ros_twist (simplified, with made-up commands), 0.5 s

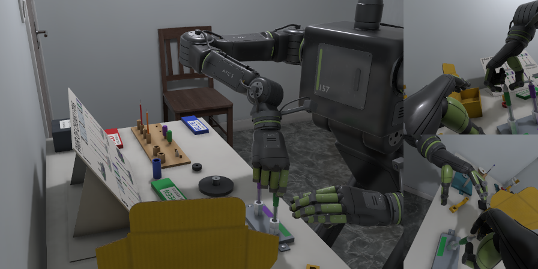R 399 95 120, 0 0 -100, 54 84 0, 9, tips 17 30 107, 18 64 108, 7 44 74, -10 40 66, -21 40 59. L 397 201 122, 42 -67 -61, -74 14 -66, 96, tips 15 12 123, 21 -106 124, 4 -106 125, -13 -107 122, -28 -104 102. Base. Camera 967 656 600, -51 -76 -40, -83 56 -1

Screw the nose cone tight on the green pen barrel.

right_twist: {linear: {x: -0.001, y: 0.001, z: -0.001}, angular: {x: 0.00, y: 0.00, z: 0.00}}
right_gripper: {position: 0.000}
right_thumb: {thumb_x: 0.001, thumb_y: 0.009, thumb_z: -0.002}
right_index: {index_x: 0.001, index_y: -0.014, index_z: 0.000}
right_middle: {middle_x: 0.000, middle_y: 0.000, middle_z: 0.000}
right_ring: {ring_x: 0.000, ring_y: 0.000, ring_z: 0.000}
right_little: {little_x: 0.000, little_y: 0.000, little_z: 0.000}
left_twist: {linear: {x: 0.000, y: 0.000, z: 0.000}, angular: {x: 0.00, y: 0.00, z: 0.00}}
left_gripper: {position: 0.096}
left_thumb: {thumb_x: 0.000, thumb_y: 0.000, thumb_z: 0.000}
left_index: {index_x: 0.000, index_y: 0.000, index_z: 0.000}
left_middle: {middle_x: 0.000, middle_y: 0.000, middle_z: 0.000}
left_ring: {ring_x: 0.000, ring_y: 0.000, ring_z: 0.000}
left_little: {little_x: 0.000, little_y: 0.000, little_z: 0.000}
cmd_vel: {linear: {x: 0.000, y: 0.000}, angular: {z: 0.000}}
